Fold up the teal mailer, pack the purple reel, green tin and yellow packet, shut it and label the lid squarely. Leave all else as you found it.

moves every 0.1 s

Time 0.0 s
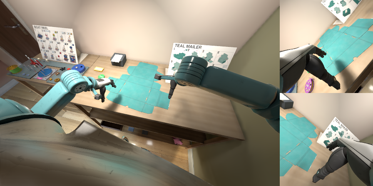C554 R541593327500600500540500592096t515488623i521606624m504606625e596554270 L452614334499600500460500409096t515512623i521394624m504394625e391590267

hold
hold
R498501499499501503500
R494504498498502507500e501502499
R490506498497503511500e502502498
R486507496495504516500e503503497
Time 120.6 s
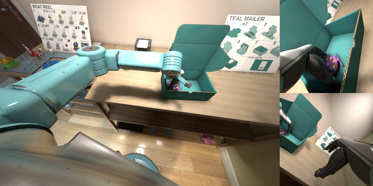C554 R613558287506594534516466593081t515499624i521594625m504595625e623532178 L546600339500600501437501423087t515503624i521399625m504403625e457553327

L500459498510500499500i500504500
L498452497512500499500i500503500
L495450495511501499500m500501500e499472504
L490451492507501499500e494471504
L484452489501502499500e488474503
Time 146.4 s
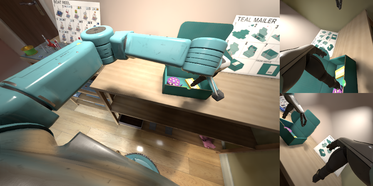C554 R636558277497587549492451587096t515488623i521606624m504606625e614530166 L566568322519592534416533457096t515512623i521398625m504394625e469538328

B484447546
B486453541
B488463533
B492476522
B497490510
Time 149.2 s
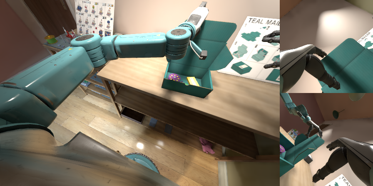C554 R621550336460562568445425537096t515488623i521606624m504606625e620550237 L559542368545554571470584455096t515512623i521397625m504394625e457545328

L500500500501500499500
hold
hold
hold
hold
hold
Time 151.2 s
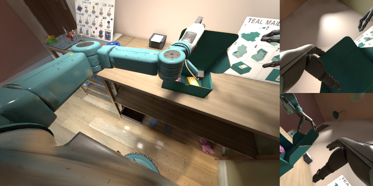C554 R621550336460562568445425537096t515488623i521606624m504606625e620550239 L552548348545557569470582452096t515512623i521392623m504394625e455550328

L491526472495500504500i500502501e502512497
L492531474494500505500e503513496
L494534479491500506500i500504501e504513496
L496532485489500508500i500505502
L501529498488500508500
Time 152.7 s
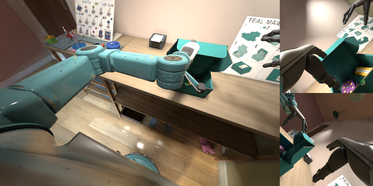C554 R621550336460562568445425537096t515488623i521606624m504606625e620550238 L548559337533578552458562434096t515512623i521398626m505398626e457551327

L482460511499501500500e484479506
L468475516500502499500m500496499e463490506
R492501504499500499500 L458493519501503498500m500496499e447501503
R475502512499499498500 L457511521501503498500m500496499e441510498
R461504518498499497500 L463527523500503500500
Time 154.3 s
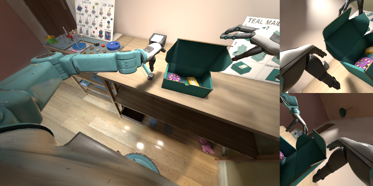C554 R594553349463567564440430539096t515488623i521606624m504606625e617553243 L522573357537580547451560437096t515512623i521398625m504394625e419558323

hold
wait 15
R493501500499502498500 L509500495500501500500
R485502499498505497500 L519501490
R481502499498506497500 L524501489
R482503499498506497500 L523501492
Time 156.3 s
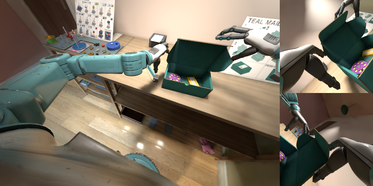C554 R589554349469570565440433544096t515488623i521606624m504606625e618553240 L528573354538580547450560437096t515512623i521398625m504394625e425560324

R482503499498506497500 L515500495i501495498
R482503498498505498500 L506500498
R486503496498500497500 L500501498499501501500i502494498
R491504493498494497500 L498502495i502493498
R494507488498491498500t502501500 L497505491498500501500
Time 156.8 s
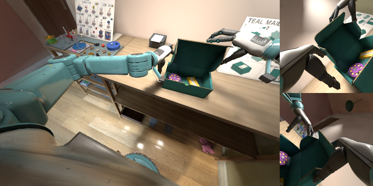C554 R581556347475574563438438548096t514487623i521606624m504606625e620550238 L531573352537581546450559437096t515512623i521395624m504394625e429560325

R493510483499490499500 L497508488498500502500i502496498e499500500
R492513480500490500500 L496510486498500503500i501497499e499500500
R492515481500490500500i502499500 L495512487497500503500
R493517482499490500500e501508493 L496513487497501502500i501500500
R494518483499490500500i502498501e501507494 L496514488497501502500
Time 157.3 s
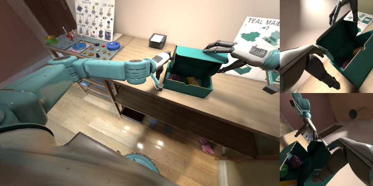C554 R577562337465574557430439536096t515487622i521607623m504606625e620555234 L529579345534584543448555435096t515512623i521391623m504394625e428562324

R494519484499489499500 L497515490497500503500i501502501
R495519487499490498500t501501500 L497514492497500503500
R496513493499493499500i501497501 L498509495i501502501
R498506498m501499501 L499504498
Rt501502500m501498501
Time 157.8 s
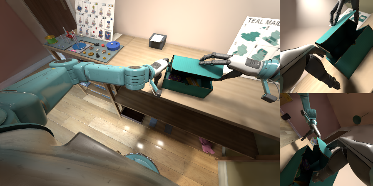C554 R575569331457575551425439526096t516488622i522605624m504608625e620559233 L527584341532586539446551433096t515512623i521394624m504394625e428564323

Rt501503500
Rt501503501
Rt500504501i500499500 Li500501500
Rt500503501i499499500m500497501 L501500501
R500501502500501499500
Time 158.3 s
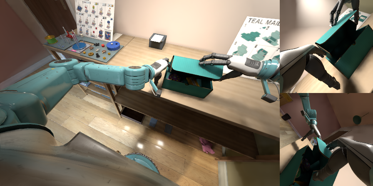C554 R575569331457575551425439526096t516491623i522605624m504607625e620559233 L527584341532586539446551433096t515512623i521395624m504394625e428564323

hold
Rt499502500 Li501499500
Rm500497501 L500500501
Ri499498500 Li501499499
Ri499497501
Ri499495501 Li501498499
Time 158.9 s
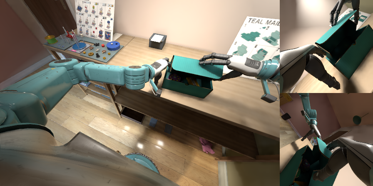C554 R575569331458575552425439526096t516491623i521604624m504607625e620559233 L528584342532586539446551433096t515512623i521395624m504394625e428564323

Ri500493502
Ri500494501 Li501500500
Ri500494502 Li500502501
Ri500493502 Li500504501
Ri500492502 Li500505501
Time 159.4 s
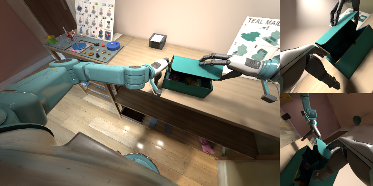C554 R575569331458575552425439526096t516491623i521601625m504606626e620559233 L528584342532586539446551433096t515512623i521398625m504394625e428564323

Ri500491502 Li500505501
Ri499491502m500498500 Li500504501
Ri499493502 Li500504501
Rt499501500i499493501 Li500504501
Ri499494501
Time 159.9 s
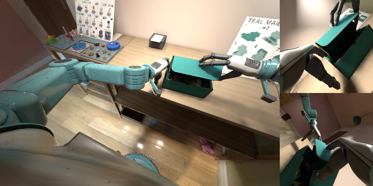C554 R575569331458575551425439526094t515492623i521597626m504605625e620559233 L528584342532586539446551433096t515512623i521404626m504394625e428564323

Rm499500500 Li501503501
hold
hold
R502501502i500494501 Li500501500
Rt500501500
Rt501501500m500501500 Li500499500
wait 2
Ri499494501 Li500499500
Li500498499
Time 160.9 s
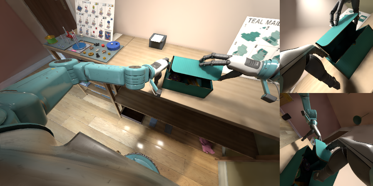C554 R575569331458575551425440526095t515492622i521597626m504606625e620559233 L528584342532586539446551433096t515512623i521406627m504394625e428564323

hold
Li500497499
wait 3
Li501500500
hold
Rm500501500
hold
Rt501500500 Li500501500
hold
Rm500499500 Li500501501
hold
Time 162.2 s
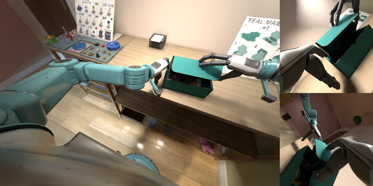C554 R575569331458575551425440526096t516491622i521597626m504607625e620559233 L528584342532586539446551433096t515512623i521406626m504394625e428564323

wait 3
Ri500495501 Li501500500
Li501499499
Li501498499
Ri499495501 Li501496499
hold
hold
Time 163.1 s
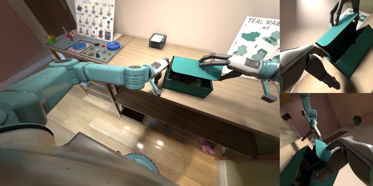C554 R575569331458575551425440526096t516491622i521597626m504607625e620559233 L528584342532586539446550433096t515512623i521404626m504394625e428564323

Ri499496501 Li500499500
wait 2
Ri500497500
hold
Ri500498500
hold
Ri499497501
Ri499496501
hold
Ri500495501
Ri500495501
Ri500494501
hold
Li500499499
Rt500501500
Ri499494501m501499500
Li500499500
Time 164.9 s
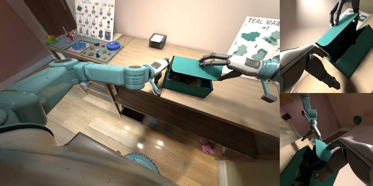C554 R575569331458575551425440526095t516491622i521597626m505606625e620559233 L528584342532586539446551433096t515512623i521403626m504394625e428564323

Rm500499501
Rm500499501 Li500501501
L495498503499501500500
L486495508499503501500i500502500
L485494517499507502500i500501500
Ri500493502m499499500 L493495527499513503500i500493499
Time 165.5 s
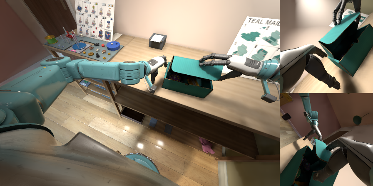C554 R575569331458575551425440526095t516491622i521597626m505606626e620559233 L524583344532587538443549434096t515512623i521405626m504394625e421561323

L501495533498517503500i501490498e483474502
Ri500495501 L504493534498519503500i501491498
Ri500497500 L507490530498519504500
Ri500499499 L510488523498519504500
Rt499501500m500500499 L514486513498519504500
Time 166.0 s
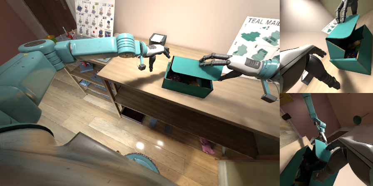C554 R575569331458575551425440526095t516491622i521597626m504606626e620559233 L526578360536591522420542457096t515512623i521395624m504394625e418546325

Ri499497501 L517485505498519504500
Ri499496502 L521487500498519504500
Ri499494501 L523490497498519505500
Ri500497500 L525495497498519505500
Ri500498500 L526498499498519505500
